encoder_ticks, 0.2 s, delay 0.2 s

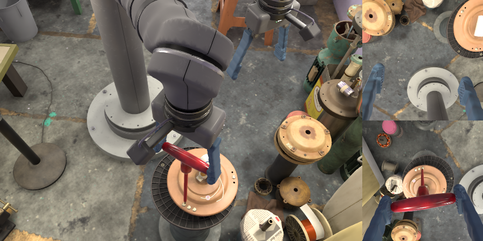R joints 54 -19 35 61 7 -130 99, 657 -233 834, -1 0 -100, -95 -31 1, 103. L joints 53 16 -58 81 95 -127 82, 562 73 807, 0 0 -100, -23 -97 0, 124. Camera 833 -390 1316, -42 35 -83, 64 77 0
2667,1834,2448,2748,2126,572,3175,103,2647,2226,1392,2973,3134,609,2987,124

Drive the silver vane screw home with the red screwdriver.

2637,1884,2329,2753,2292,501,2730,93,2647,2226,1393,2973,3134,609,2986,124
